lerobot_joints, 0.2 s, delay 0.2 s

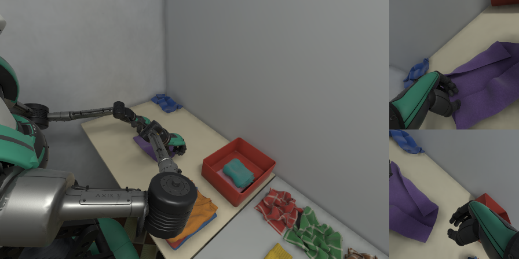R joints 73 33 -95 101 31 -66 79, 508 -39 88, 3 1 -100, 100 8 3, 12, tips 15 33 124, 21 60 125, 4 61 125, -13 61 121, -27 63 110. L joints 14 33 -27 102 14 -63 34, 501 208 19, 1 0 -100, -100 -1 -1, 15, tips 15 -32 124, 21 -63 125, 4 -62 125, -12 -64 121, -28 -65 110. Torso joints 311. Base. Camera 166 -516 707, 54 55 -63, 76 -65 8
{"right_j1.pos": 73.4, "right_j2.pos": 33.1, "right_j3.pos": -95.3, "right_j4.pos": 101.3, "right_j5.pos": 31.2, "right_j6.pos": -65.6, "right_j7.pos": 79.1, "right_grip.pos": 13, "right_thumb_x.pos": 14.9, "right_thumb_y.pos": 33.2, "right_thumb_z.pos": 123.9, "right_index_x.pos": 20.9, "right_index_y.pos": 60.3, "right_index_z.pos": 125.4, "right_middle_x.pos": 4.1, "right_middle_y.pos": 60.5, "right_middle_z.pos": 125.4, "right_ring_x.pos": -12.9, "right_ring_y.pos": 61.3, "right_ring_z.pos": 121.4, "right_little_x.pos": -27.5, "right_little_y.pos": 62.8, "right_little_z.pos": 109.6, "left_j1.pos": 14.2, "left_j2.pos": 32.7, "left_j3.pos": -27.2, "left_j4.pos": 101.5, "left_j5.pos": 14.2, "left_j6.pos": -63.1, "left_j7.pos": 33.7, "left_grip.pos": 16, "left_thumb_x.pos": 14.9, "left_thumb_y.pos": -32.2, "left_thumb_z.pos": 123.8, "left_index_x.pos": 20.8, "left_index_y.pos": -62.7, "left_index_z.pos": 125.4, "left_middle_x.pos": 4.2, "left_middle_y.pos": -62.5, "left_middle_z.pos": 125.3, "left_ring_x.pos": -12.5, "left_ring_y.pos": -63.5, "left_ring_z.pos": 121.5, "left_little_x.pos": -27.9, "left_little_y.pos": -65.1, "left_little_z.pos": 109.5, "t1.pos": 310.8, "forward.pos": 0.0, "left.pos": 0.0, "turn_left.pos": 0.0}

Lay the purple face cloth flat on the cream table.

{"right_j1.pos": 73.4, "right_j2.pos": 33.1, "right_j3.pos": -95.3, "right_j4.pos": 101.3, "right_j5.pos": 31.2, "right_j6.pos": -65.6, "right_j7.pos": 79.1, "right_grip.pos": 13, "right_thumb_x.pos": 14.7, "right_thumb_y.pos": 33.1, "right_thumb_z.pos": 123.9, "right_index_x.pos": 20.9, "right_index_y.pos": 60.1, "right_index_z.pos": 125.3, "right_middle_x.pos": 4.1, "right_middle_y.pos": 60.4, "right_middle_z.pos": 125.4, "right_ring_x.pos": -12.9, "right_ring_y.pos": 61.2, "right_ring_z.pos": 121.4, "right_little_x.pos": -27.4, "right_little_y.pos": 62.8, "right_little_z.pos": 109.6, "left_j1.pos": 13.1, "left_j2.pos": 33.2, "left_j3.pos": -27.1, "left_j4.pos": 102.6, "left_j5.pos": 13.9, "left_j6.pos": -63.0, "left_j7.pos": 34.2, "left_grip.pos": 34, "left_thumb_x.pos": 14.8, "left_thumb_y.pos": -19.4, "left_thumb_z.pos": 124.5, "left_index_x.pos": 20.8, "left_index_y.pos": -68.9, "left_index_z.pos": 125.4, "left_middle_x.pos": 4.2, "left_middle_y.pos": -69.1, "left_middle_z.pos": 125.2, "left_ring_x.pos": -12.5, "left_ring_y.pos": -69.5, "left_ring_z.pos": 121.4, "left_little_x.pos": -27.9, "left_little_y.pos": -71.9, "left_little_z.pos": 109.5, "t1.pos": 310.7, "forward.pos": 0.1, "left.pos": 0.2, "turn_left.pos": 0.0}
